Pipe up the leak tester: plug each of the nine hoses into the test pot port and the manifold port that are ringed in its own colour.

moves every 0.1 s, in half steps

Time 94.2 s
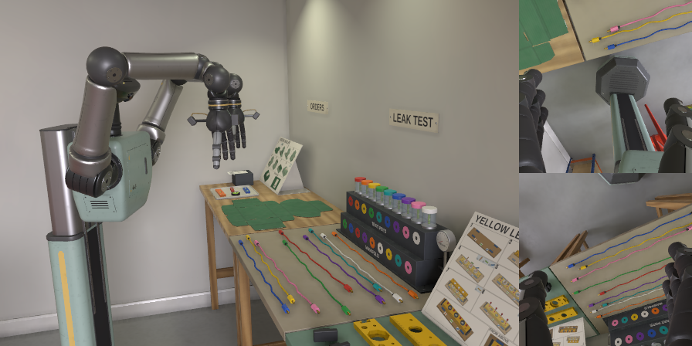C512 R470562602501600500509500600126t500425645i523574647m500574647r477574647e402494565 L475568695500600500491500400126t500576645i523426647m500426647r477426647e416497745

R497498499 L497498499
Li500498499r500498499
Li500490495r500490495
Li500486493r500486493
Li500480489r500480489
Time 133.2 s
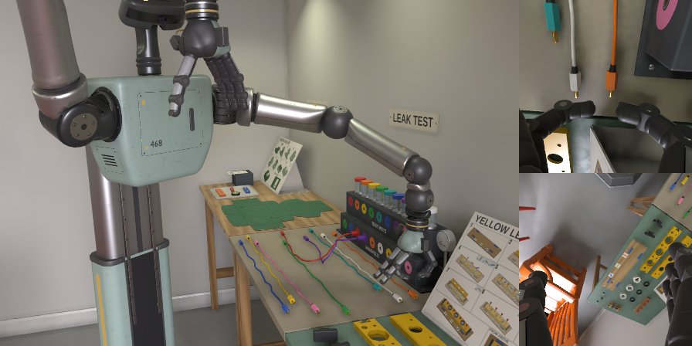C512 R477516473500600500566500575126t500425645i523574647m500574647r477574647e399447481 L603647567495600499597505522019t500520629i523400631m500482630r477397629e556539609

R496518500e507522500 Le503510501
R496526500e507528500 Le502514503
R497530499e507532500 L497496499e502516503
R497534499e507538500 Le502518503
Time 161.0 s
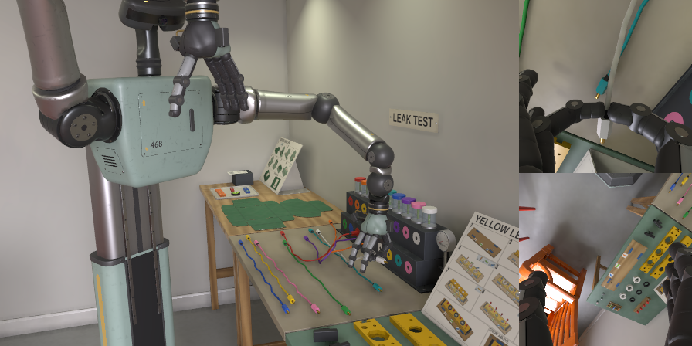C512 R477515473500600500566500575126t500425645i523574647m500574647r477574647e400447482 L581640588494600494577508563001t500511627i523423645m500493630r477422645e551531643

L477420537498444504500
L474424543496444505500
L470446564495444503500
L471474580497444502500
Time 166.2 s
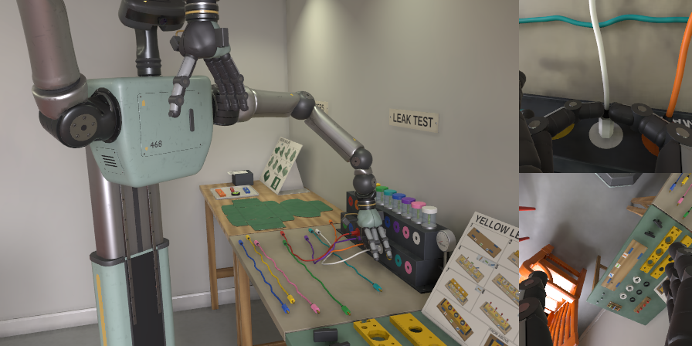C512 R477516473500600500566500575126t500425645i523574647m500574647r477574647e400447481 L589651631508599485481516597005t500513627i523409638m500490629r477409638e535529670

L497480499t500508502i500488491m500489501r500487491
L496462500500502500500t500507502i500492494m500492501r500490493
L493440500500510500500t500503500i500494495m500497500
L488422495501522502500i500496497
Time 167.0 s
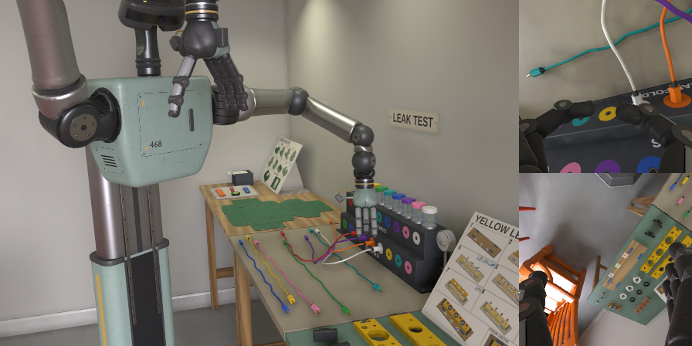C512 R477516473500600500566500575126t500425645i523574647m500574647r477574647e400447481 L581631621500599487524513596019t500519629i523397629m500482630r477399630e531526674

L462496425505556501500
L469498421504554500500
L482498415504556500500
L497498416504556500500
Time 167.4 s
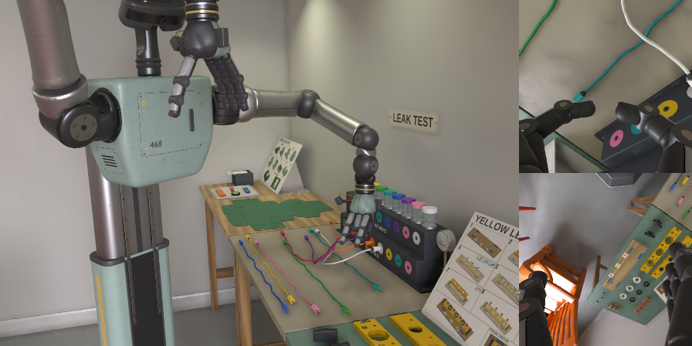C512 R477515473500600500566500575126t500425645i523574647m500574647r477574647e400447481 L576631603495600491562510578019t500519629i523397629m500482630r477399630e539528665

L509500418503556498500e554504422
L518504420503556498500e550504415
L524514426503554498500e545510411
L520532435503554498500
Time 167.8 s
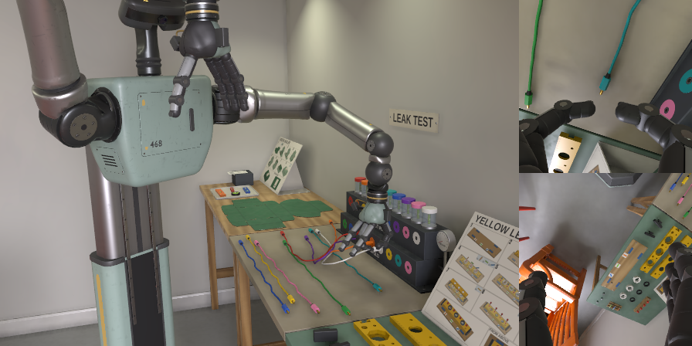C512 R477516473500600500566500575126t500425645i523574647m500574647r477574647e400447481 L581634586494600497589507546019t500519629i523397629m500482630r477399630e550530647

L515548451502548496500
L507558473502536496500
L500554488501520497500
L498540497
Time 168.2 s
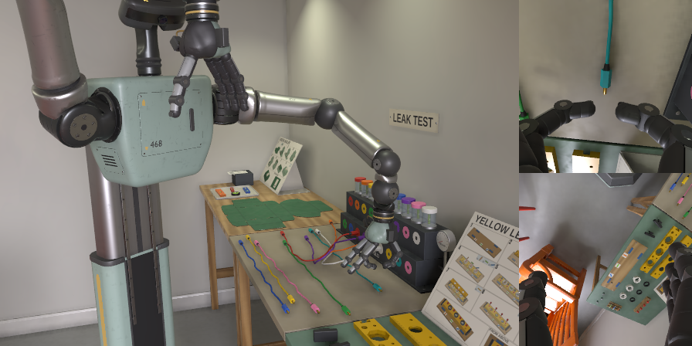C512 R477516473500600500566500575126t500425645i523574647m500574647r477574647e400447481 L583646581494600500597506524019t500519629i523397629m500482630r477399630e554535635

L498520501499502498500
hold
hold
hold
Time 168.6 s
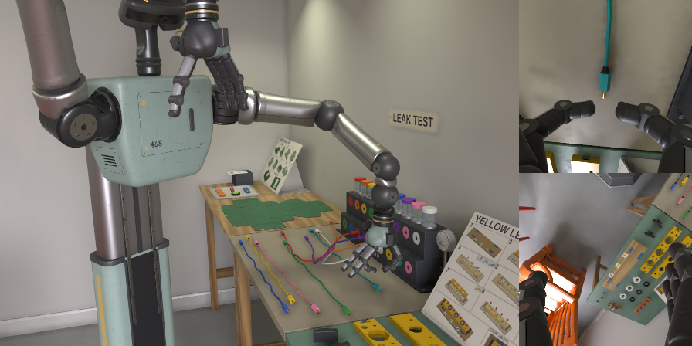C512 R477515473500600500566500575126t500425645i523574647m500574647r477574647e400447481 L583648581495600499597505524019t500519629i523397629m500482630r477399630e554536634

L495506503500498500500
L492518510
L489530516500498500500
L488536519
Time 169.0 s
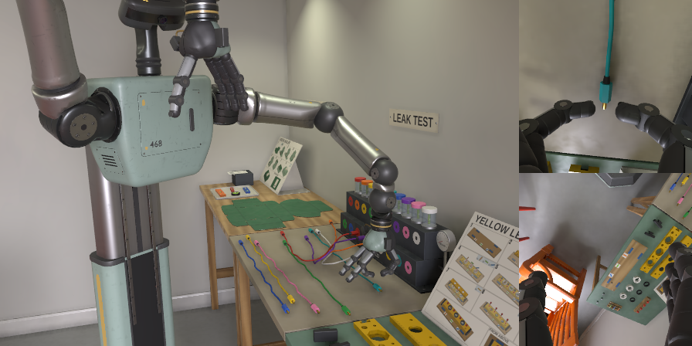C512 R477516473500600500566500575126t500425645i523574647m500574647r477574647e400447481 L582653583495600499597505525019t500519629i523397629m500482630r477399630e553538635

L486540520499498498500
L487538517
L492530510
L495520503t500499500m500502500
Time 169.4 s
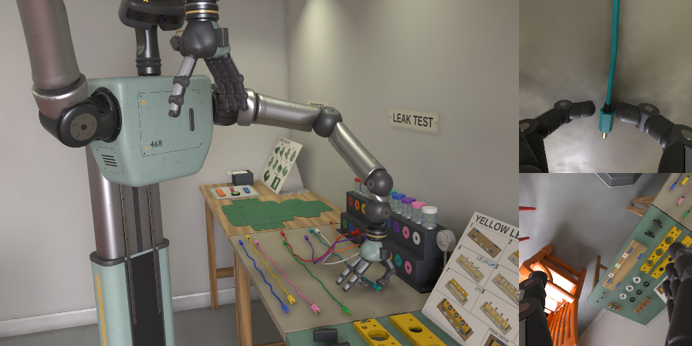C512 R477515473500600500566500575126t500425645i523574647m500574647r477574647e400447481 L580661586495600499597505526019t500519629i523397629m500482630r477399630e552541635

L497512499t500495500m500505500
L498506501
L496506500m500505500
Lm500505500
Lt500503501m500501500
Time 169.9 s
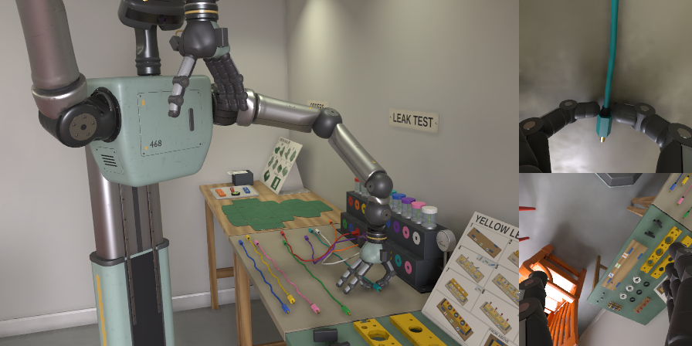C512 R477515473500600500566500575126t500425645i523574647m500574647r477574647e400447481 L580662586496600499597504526010t500515628i523397629m500487631r477399630e552542635

L496508500t500498499i500502502m500507496r500501500
Lt500493496i500506505m500514491r500503503
L496506500t500489495m500519488r500506505
L493496500499500503500t500489496i500506505m500517490r500506505
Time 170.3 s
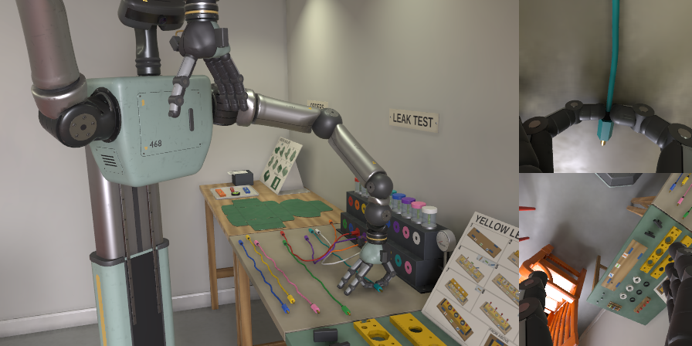C512 R477516473500600500566500575126t500425645i523574647m500574647r477574647e400447481 L581663586496600499597504526002t500513625i523401633m500493627r477402633e552543635

L493484500i500506505r500508506
L498470501t500489496i500506505m500517490
L498458501t500489495i500507505m500518489r500505503
L497452499t500488494m500519488r500504502e504474507
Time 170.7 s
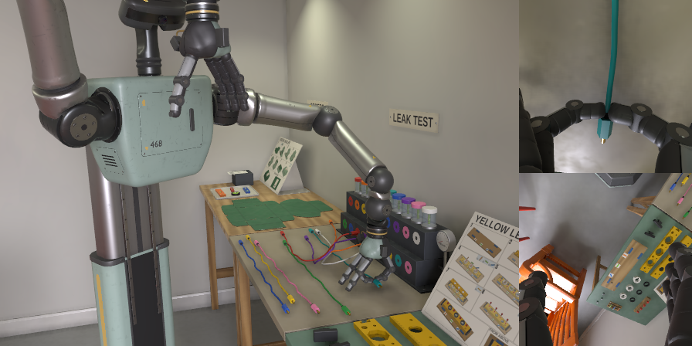C512 R477516473500600500566500575126t500425645i523574647m500574647r477574647e400447481 L580658586495600498596506526001t500512627i523408638m500493629r477410639e552540637

L497450499m500519487r500504503
L497456499t500488493i500503502r500506503
L497464499i500504502m500520486
L498480501t500488493r500502501
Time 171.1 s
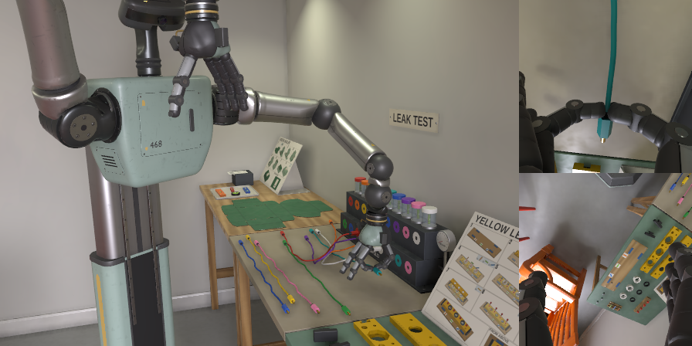C512 R477515473500600500566500575126t500425645i523574647m500574647r477574647e400447482 L580648586495600498596505526001t500511627i523413641m500493630r477416643e552535640

Lr500503501
L497498499i500503502r500504502
Li500504502r500504502
L497496499502498499500r500504502
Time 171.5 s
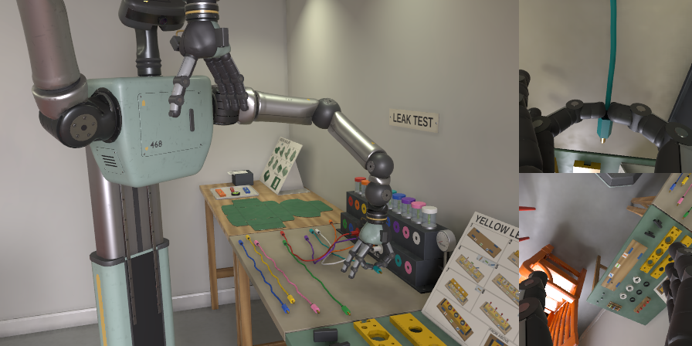C512 R477515473500600500566500575126t500425645i523574647m500574647r477574647e400447481 L580648586495600498596506526001t500511628i523417643m500493630r477419644e552535640

L496486500500492500500
L493474500500484500500
L492468502500474500500i500502501
L492462502498462501500
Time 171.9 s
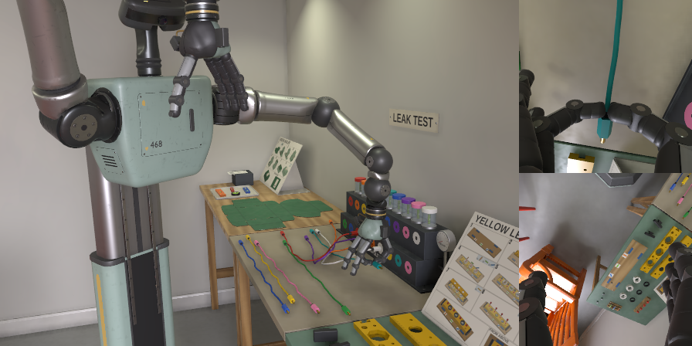C512 R477516473500600500566500575126t500425645i523574647m500574647r477574647e400447481 L579644586495600498593505537001t500511628i523419644m500493630r477422645e551533643

L490456503499452503500
L490454506499446503500
L489458516498442501500
L488466528498440501500
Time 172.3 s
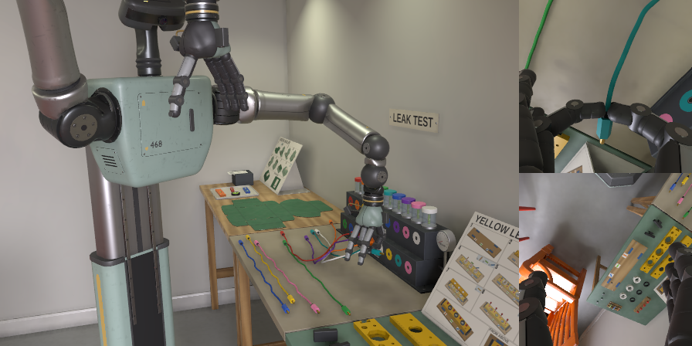C512 R477516473500600500566500575126t500425645i523574647m500574647r477574647e400447481 L578634588496600494570507571001t500511628i523421645m500493630r477422645e548531650

L496486537497442502500
L508504542497440502500
L516518539498440501500
L521524532497442499500
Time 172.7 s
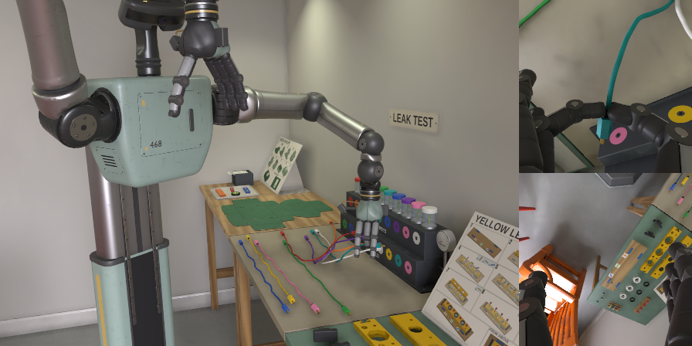C512 R477515473500600500566500575126t500425645i523574647m500574647r477574647e400447481 L579635597498600491531509595001t500511628i523421645m500493630r477422645e544530658

L522530522497442499500
L522538517497444499500
L518542510497452499500
L515544510497460499500e508510486
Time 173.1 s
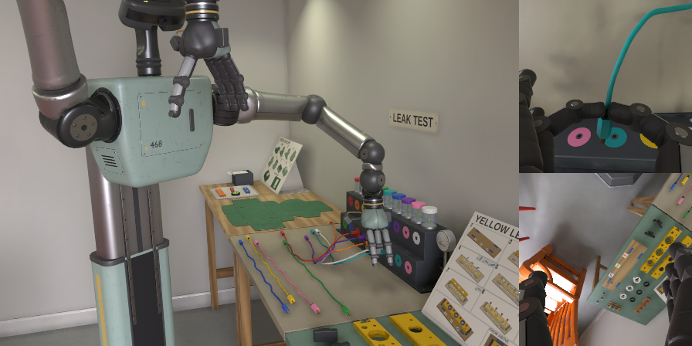C512 R477516473500600500566500575126t500425645i523574647m500574647r477574647e400447481 L585643601502599489490511599001t500511628i523421645m500493630r477422645e543533658

L513540506499478498500
L511532503
L504520502
L500504500
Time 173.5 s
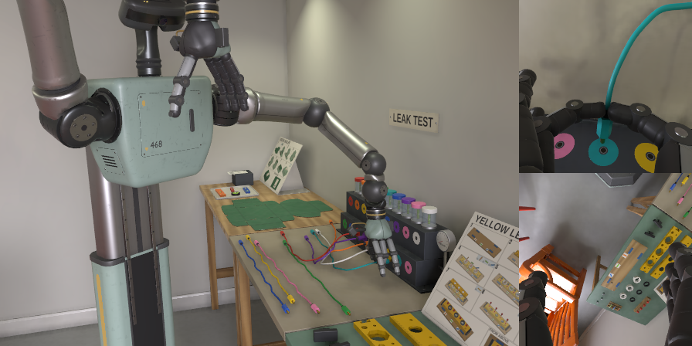C512 R477516473500600500566500575126t500425645i523574647m500574647r477574647e400447482 L588651602504599489481512597001t500511628i523421645m500493630r477422645e545535655

hold
hold
L506498503
L516498507
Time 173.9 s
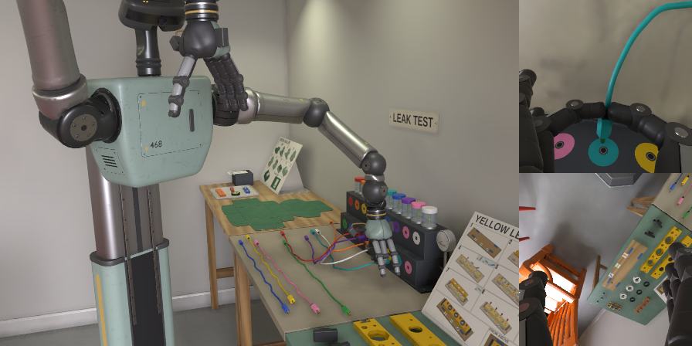C512 R477515473500600500566500575126t500425645i523574647m500574647r477574647e400447482 L588651602504599489481512597001t500511628i523421645m500493630r477422645e545535655

L517498506
L515500505
L509500504
L506502503
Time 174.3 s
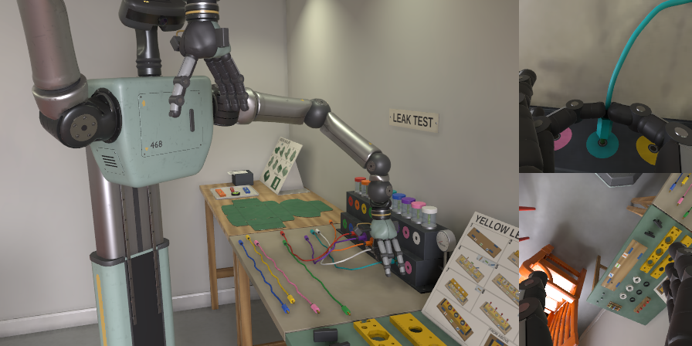C512 R477516473500600500566500575126t500425645i523574647m500574647r477574647e400447482 L592651603504599489481512597001t500511628i523421645m500493630r477422645e546536654

L506500499500498500500
L505496497
L510494497498500501500
L515494498
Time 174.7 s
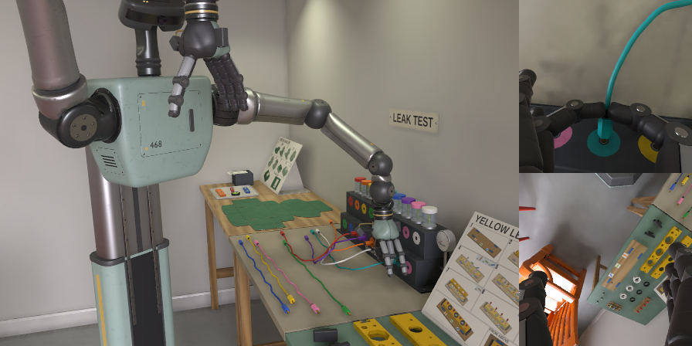C512 R477515473500600500566500575126t500425645i523574647m500574647r477574647e400447482 L593651603503599488480512597001t500511628i523421645m500493630r477422645e546536652

L521492499
L526492501500498500500
L527494503
L532494507
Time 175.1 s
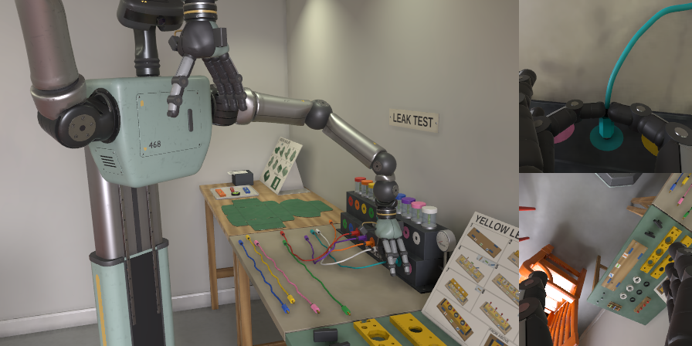C512 R476515473501600500566500575126t500425645i523574647m500574647r477574647e400447482 L595651603501599488480512597001t500512628i523421645m500493630r477422645e547537650

L536494506
L540496504
L538494501
L540492502
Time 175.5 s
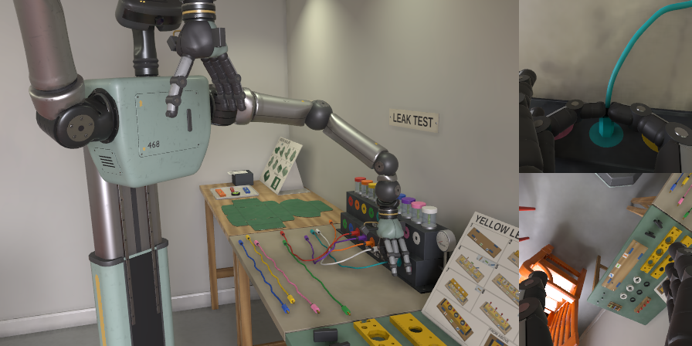C512 R476515472501600500566500575126t500425645i523574647m500574647r477574647e400447482 L596651603501599489480511597001t500512628i523421645m500493630r477422645e548537648

L540490502
L539488503
L527492503
L513496499t500486491m500520485
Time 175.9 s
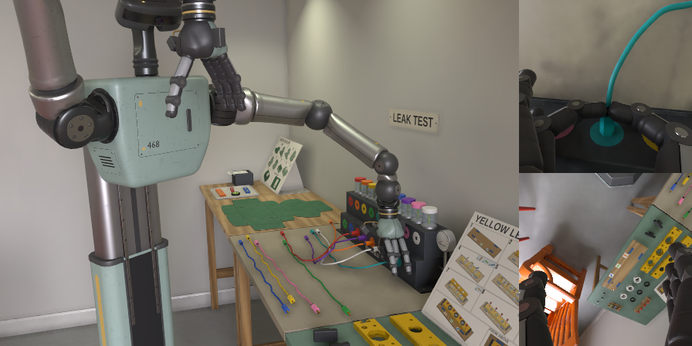C512 R476516472501600500566500575126t500425645i523574647m500574647r477574647e400447482 L596651603501599489479511597001t500512629i523421645m500494630r477422645e548537649

L502498499
L494500497
L494500497
hold
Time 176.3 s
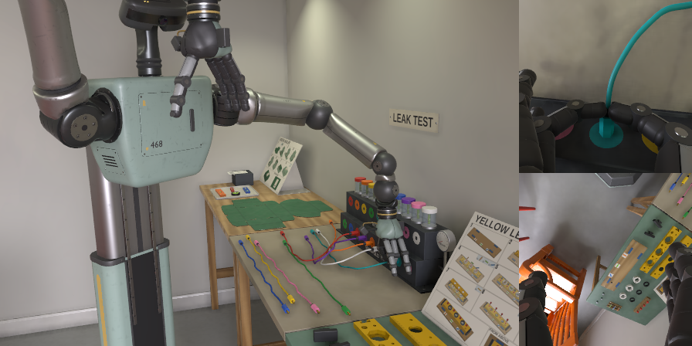C512 R478516473500600500566500575126t500425645i523574647m500574647r477574647e400447482 L596651603503599488479512597001t500512628i523421645m500494630r477422645e547537651

hold
hold
L497496499m500520486
L497496499500500500500t500491495i500494497m500513491r500494497
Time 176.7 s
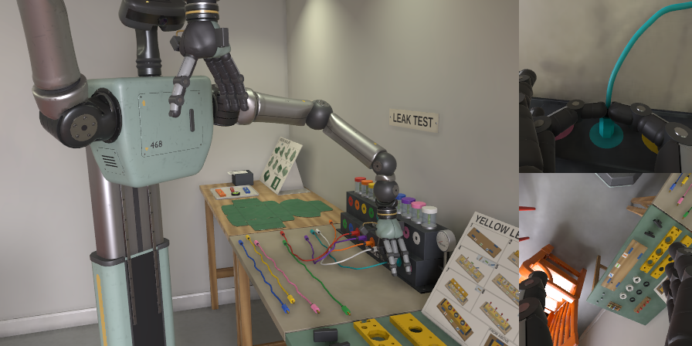C512 R477516473500600500566500575126t500425645i523574647m500574647r477574647e400447482 L596651603502599488479512597000t500512628i523421645m500494630r477422645e547537651

L497496499t500500498i500484490m500500497r500483490
L497492499t500507501i500483489m500490500r500483490
L496478500t500508501i500487491m500489501r500487491
L495460499t500508501i500489491m500489502r500488491
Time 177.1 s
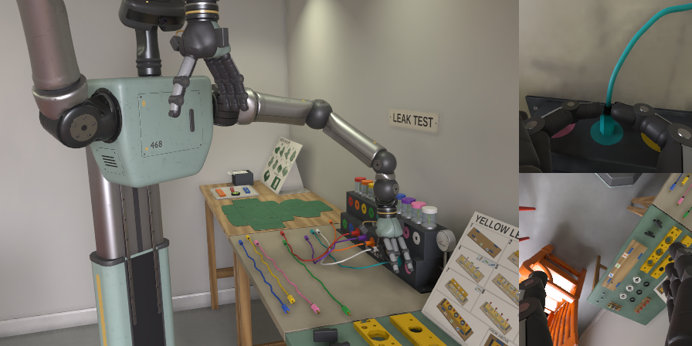C512 R477516473500600500566500575126t500425645i523574647m500574647r477574647e400447482 L596649603502599488479512597011t500516629i523405635m500487630r477406636e547536652

L490436499500506500500t500504500i500492494m500495501
L487418494502518499500t500501500
L469430472502534499500
L448452447503550501500
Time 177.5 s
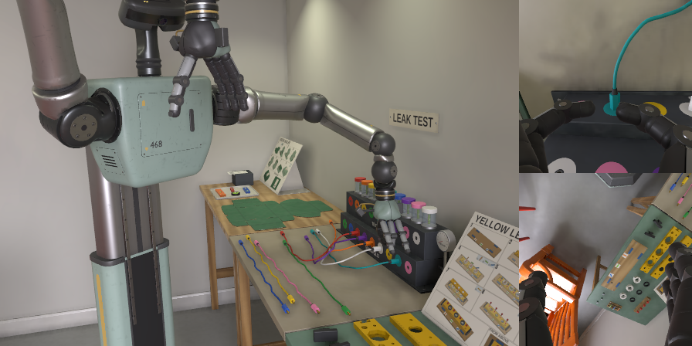C512 R477515473500600500566500575126t500425645i523574647m500574647r477574647e400447482 L592635600502599488493512599020t500520629i523397629m500482631r477398630e545531656

L439472432503558501500e515490475
L435486425504558500500
L435494422504558500500
L434498420503560501500
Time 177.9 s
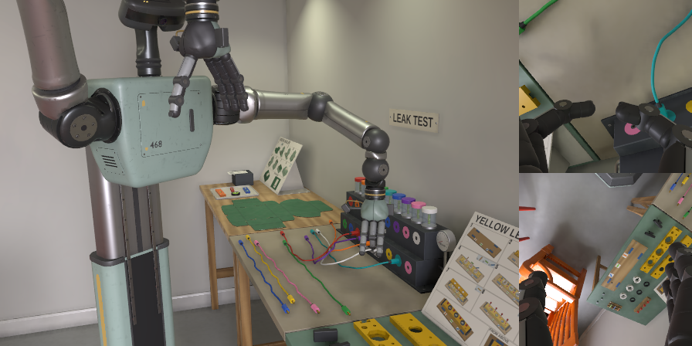C512 R477516473500600500566500575126t500425645i523574647m500574647r477574647e400447482 L579631584497600491537509592020t500520629i523397629m500482631r477398630e549530649

L439498420502556499500
L441500419502556499500
L441500416502558499500e527500419
L445502414502558499500
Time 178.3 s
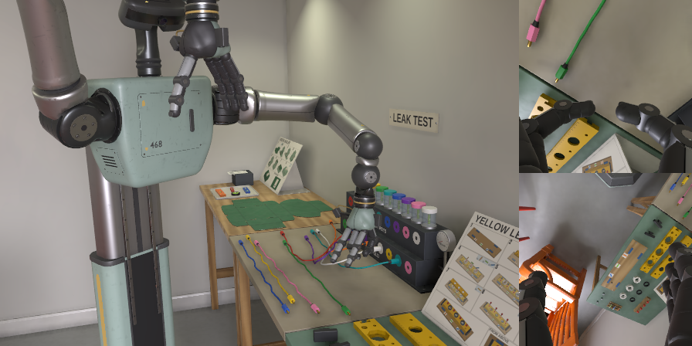C512 R477515473500600500566500575126t500425645i523574647m500574647r477574647e400447482 L566631566495600495573507567020t500519629i523397629m500482631r477398630e554531635

L448510417501558497500
L450526423501556497500
L461548442501546497500
L474564464499534498500
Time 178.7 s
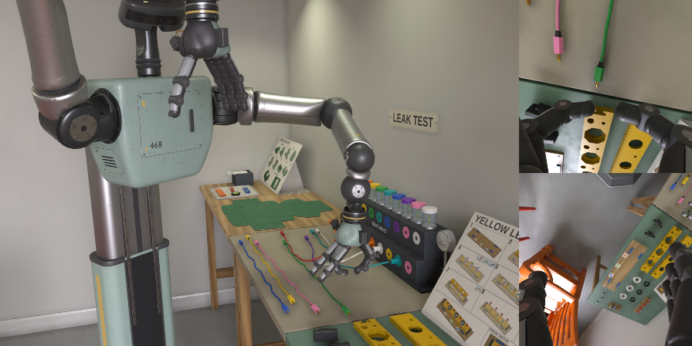C512 R477516473500600500566500575126t500425645i523574647m500574647r477574647e400447482 L556638550495600499594505533020t500519629i523397629m500482631r477398630e557535617

L487558487500518500500
L496540498500506500500
L498520501
L498506501
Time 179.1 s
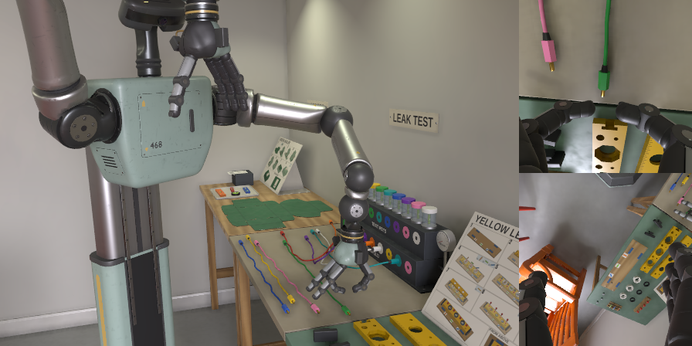C512 R477516473500600500566500575126t500425645i523574647m500574647r477574647e400447482 L555647548495600499597505524020t500519629i523397629m500482631r477398630e556539612

hold
hold
L494508506
L492518510
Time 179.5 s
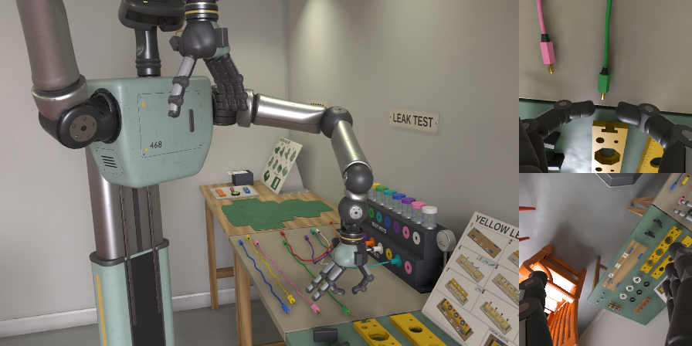C512 R477516473500600500566500575126t500425645i523574647m500574647r477574647e400447482 L554649549495600499597505524020t500519629i523397629m500482631r477398630e556540613

L489530516
L488538519
L486542520499498498500
L487540517
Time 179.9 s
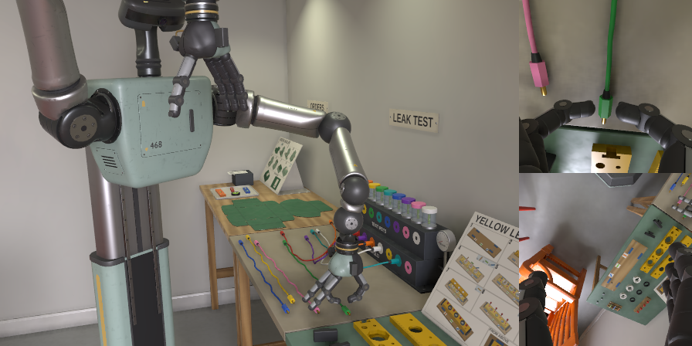C512 R477516473500600500566500575126t500425645i523574647m500574647r477574647e400447482 L552658552495600499597505525020t500519629i523397629m500482631r477398630e555544614

L491532512e496512498
L496522505t500497500m500502500
L497512499t500494500m500505500
L497506499m500505500
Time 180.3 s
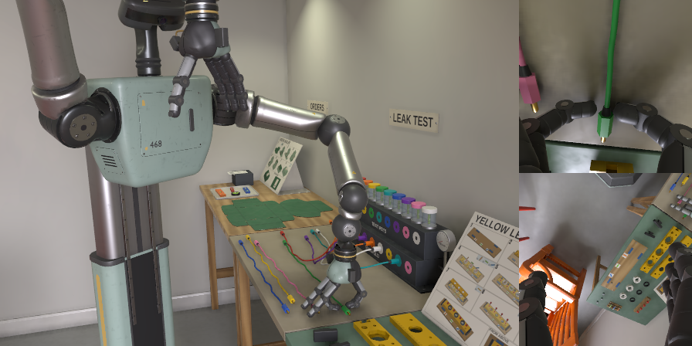C512 R477516473500600500566500575126t500425645i523574647m500574647r477574647e400447481 L552662553496600499597505525014t500516628i523397629m500485631r477398630e554546614

L496504500m500505500
L496506500t500498501m500505500
Lt500501501m500505500
L496506500t500501500m500504498
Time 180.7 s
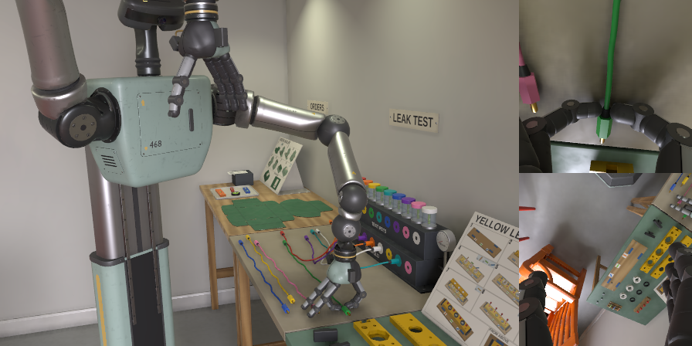C512 R477515473500600500566500575126t500425645i523574647m500574647r477574647e400447481 L552662553496600499597504525007t500514628i523397629m500490630r477398630e554546614

L496508500t500496497i500503503m500510493r500502502
Lt500491495i500506505m500516489r500505505
L496496500t500490495i500508506m500516489r500508507
L496484500t500489496i500507505m500516490r500507506
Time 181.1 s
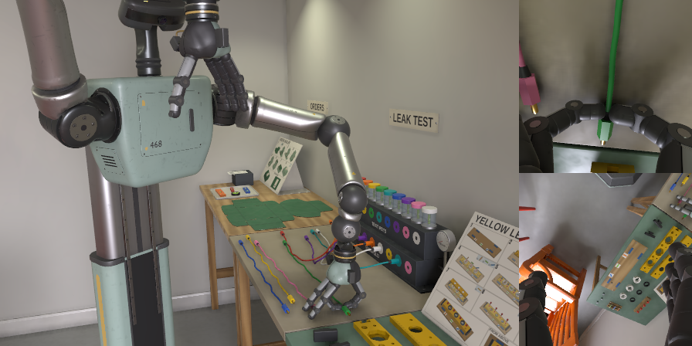C512 R477516473500600500566500575126t500425645i523574647m500574647r477574647e400447481 L551662553495600499597505525002t500512626i523404634m500493628r477404634e554547614

L498470501t500491497i500506505m500515492r500506505
L498458501t500494499i500507504m500510495r500507505
L497452502t500496499i500507504m500508496
L498452501t500495499i500507504
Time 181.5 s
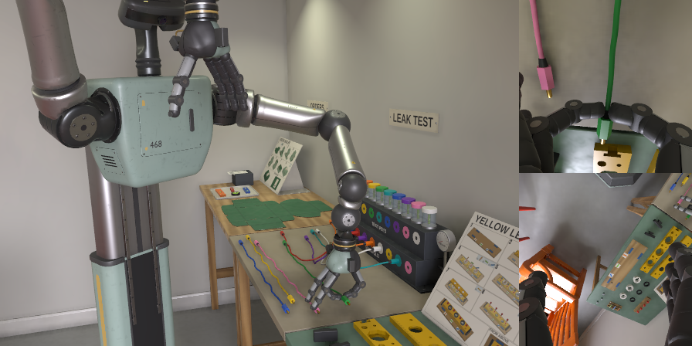C512 R477515473500600500566500575126t500425645i523574647m500574647r477574647e400447482 L551654553496600498597505525002t500512627i523412640m500492630r477411640e555543616

L498456501i500507504m500509495r500502501
L497464499i500507504
L497480499i500507504r500502501
L498494501i500506503r500503502
